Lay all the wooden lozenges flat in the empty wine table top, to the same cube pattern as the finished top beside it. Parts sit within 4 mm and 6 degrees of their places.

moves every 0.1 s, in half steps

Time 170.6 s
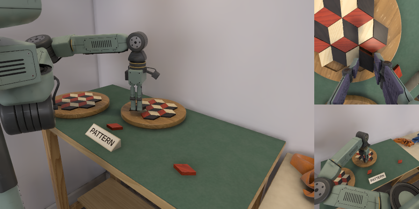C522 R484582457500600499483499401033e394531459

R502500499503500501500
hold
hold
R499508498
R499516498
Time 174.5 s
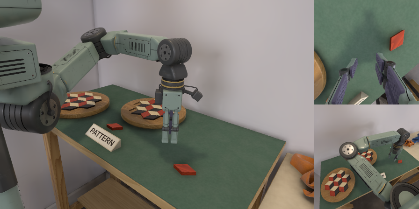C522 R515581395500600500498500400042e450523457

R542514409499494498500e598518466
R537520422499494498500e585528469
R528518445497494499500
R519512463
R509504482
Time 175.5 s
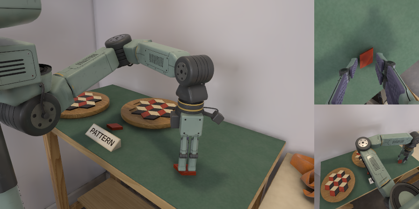C522 R524589375500600499502499400042e471528449

R500524500
R500512500
R500504500
R500502500
R500500500500500500483
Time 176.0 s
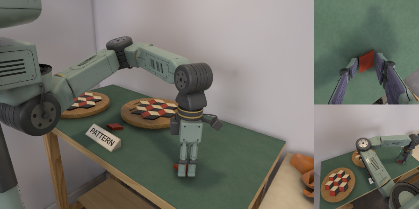C522 R524592375500600499502499400042e471529449

R500500500
hold
hold
hold
hold
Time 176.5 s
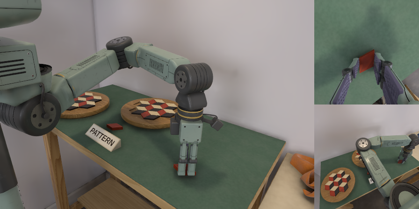C522 R524592375500600499502499400034e471529449

hold
hold
R500482500
R498462504500502500500
R492452517500512500500
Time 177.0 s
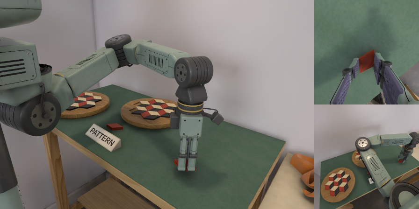C522 R524587376500600499501499400033e470528449

R482456534500524500500
R470466559500532500500
R459478578500534500500
R452490593501536502500
R449496597501536502500e409538544
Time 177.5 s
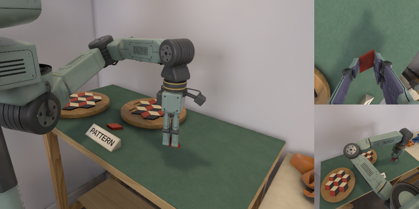C522 R514580395501600499471499404033e453530458

R449500597501536502500e406540539
R448502598501538502500e394510525
R448500595503536501500e392496515
R448500598503536501500e386488507
R451500596500536500500e397502501
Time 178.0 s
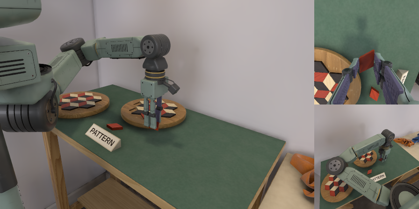C522 R500580421501600500441500419033e425534465

R449500597501538502500e406504496
R449500599501538502500e407502490
R449500597501538502500e410490484
R450500594500536500500e422492480
R452500593500536500500e433502482
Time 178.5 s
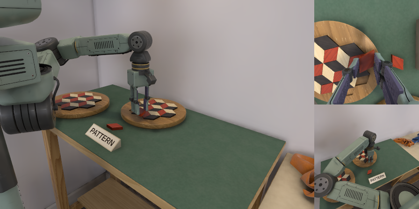C522 R487580447500600499417500444033e400534462

R455502588501536502500e444496482
R460506577503534501500e456490481
R472506555503526501500
R482508534500518500500
R491506516500508500500
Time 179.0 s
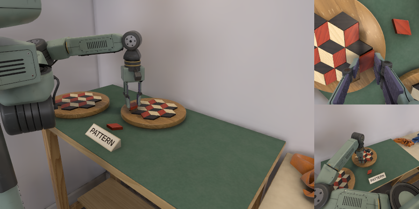C522 R478582463500600499406500465033e389535458

hold
hold
hold
hold
hold
R502508499
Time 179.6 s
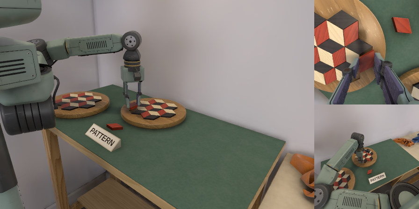C522 R478582463500600499406500465033e389535458

R502516499
R500516500
R500510500
R504506499
R508506497
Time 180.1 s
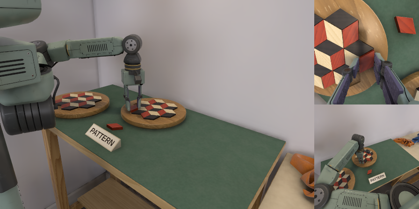C522 R479585462500600499406500465033e389536459

R506506498
R502506499
hold
R497502499
hold
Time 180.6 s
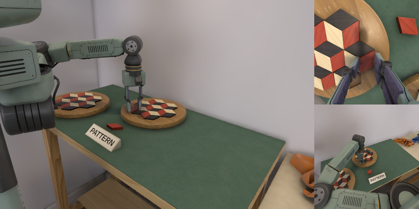C522 R479586462500600499406500465033e390537459

R498502501501500502510
R500502500501500502503
hold
hold
hold
hold
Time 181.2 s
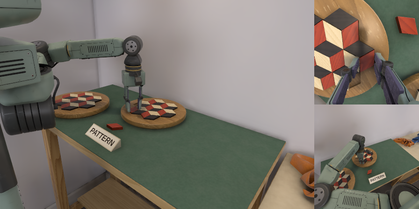C522 R479586462500600500406500465036e390537459

R500488500
R498476497500498500506
R491472482500488500500
R478480464500478500500
R464490435500470500500
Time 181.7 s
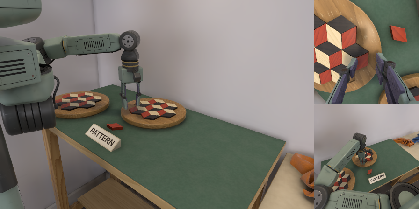C522 R476581457500600500411500455042e388533457

R452502414498464501500
R450512411498464501500
R454520420499468498500
R465518437499474498500
R477512458498482501500
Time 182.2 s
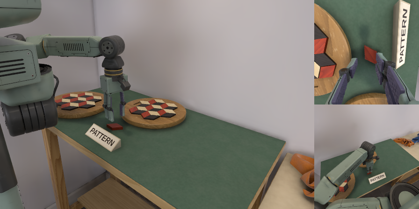C522 R465584437501600501427501432042e376531450

R489506481498490501500
hold
R500500500
hold
R500504500
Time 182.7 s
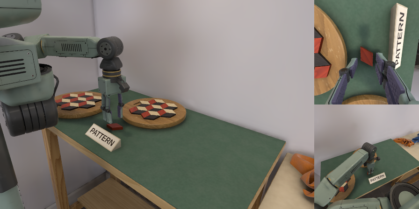C522 R464585435500600500429500430042e375530449

R500520500
R501534497
R501534497
R500524500
R501512502
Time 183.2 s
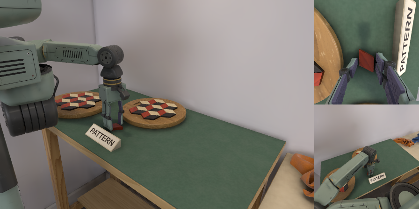C522 R464592435500600500429500430042e375533450

R500504500
R500502500
R500500500498500501483
R500500500
R500500500500500500500
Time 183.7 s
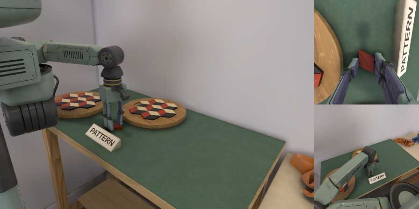C522 R464592435500600499429499430034e375533450

hold
hold
hold
hold
hold
R500480500
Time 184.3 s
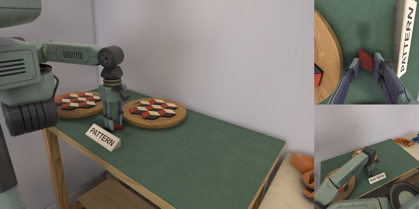C522 R464592435500600499429500430033e375533450

R501462502500502500500
R503454508500514500500
R506456516500526500500
R511468527500534500500
R513480537500536500500
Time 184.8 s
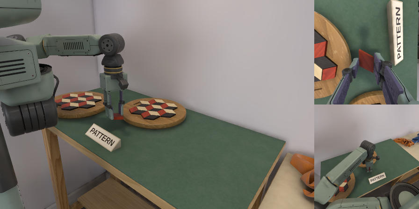C522 R465582438500600499418500443033e376532451

R516488542500538500500
R517496544500538500500
R516500542501538502500e515504512
R516500545503538501500e511482502
R516500545502538499500e511486502
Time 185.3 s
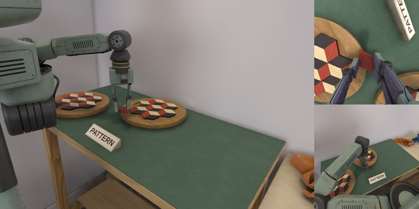C522 R470580450499600499403499475033e381533454

R517500544502538499500
R517500544500540500500
R517500544500540500500e517496508
R516500545502538499500e514478500
R516498545502538499500e518490505
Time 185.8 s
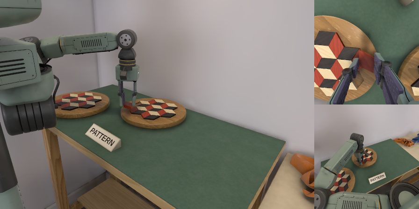C522 R474580462500600499401500511033e385532456

R517498544500540500500e521510513
R517500544500538500500e522516514
R517502544502538499500e522510512
R516500545502540499500e522512512
R515502540502538499500e521508510
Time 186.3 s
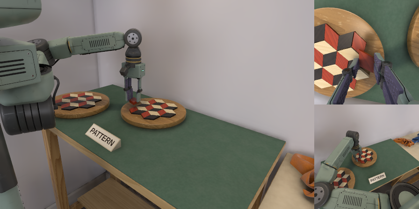C522 R479580474500600499411500546033e391535459

R513504534503534501500e518494505
R510506525501528502500e513486501
R506506516500518500500e506486498
R503506508e499492498
R501502502502502499500
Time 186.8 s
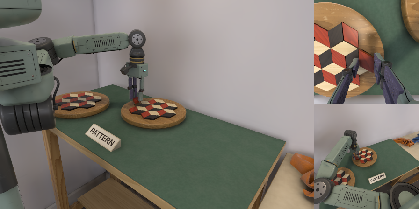C522 R481582480499600500423500564033e394533460

R500500500
R500500500500500500500
R500502500
R499508498
R498516497500502500500
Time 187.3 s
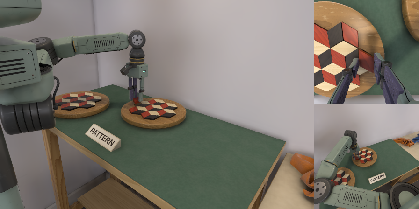C522 R481582480500600500423500564033e394534460

R498516497
R500512500
R504506499
R508504497
R506504498
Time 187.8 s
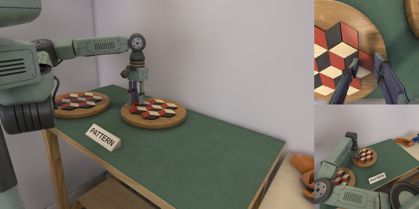C522 R482585479500600500424500565033e394535460

R503506501
hold
R500502500
hold
hold
R500502500500500500510
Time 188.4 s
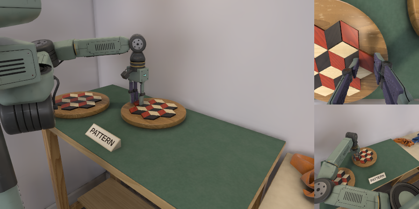C522 R482586479500600500424500565033e394535460

R500502500500500500503
hold
hold
hold
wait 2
R500488500
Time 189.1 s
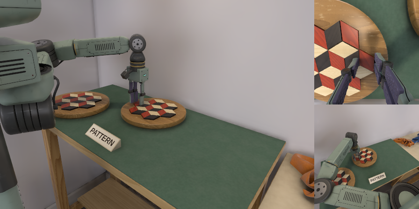C522 R482586479500600500424500565036e394535460

R502470499501500502512
R508446490501504502500
R515428480500510500524
R528420467500514500500
R539422454500516500525
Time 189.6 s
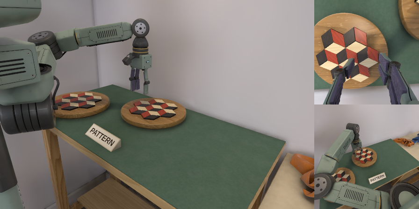C522 R486569474500600501429499570060e398528460

R545436445500516500500
R547452444500516500500
R547474444498516501500
R547492444498516501500
R542500448499514498500
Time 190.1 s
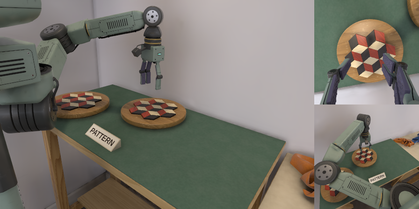C522 R499560459499600500440499580072e411522460

R536502454499514498500
R527500468500512500500
R518500481500508500500e518492498
R508500490
hold
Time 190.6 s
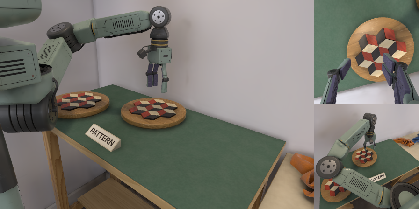C522 R504560452500600500446499584072e417520460

R500500500
hold
hold
hold
hold
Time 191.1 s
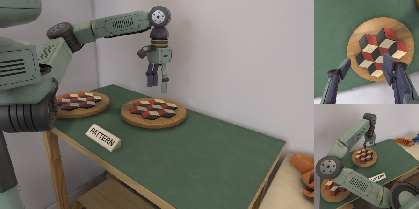C522 R504560452500600500446500584072e416520460

hold
hold
hold
hold
hold
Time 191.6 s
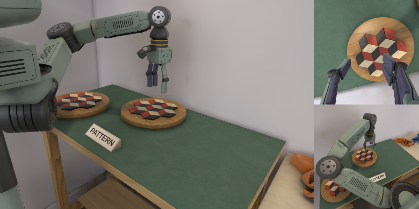C522 R504560452500600500446500584072e416520460

done
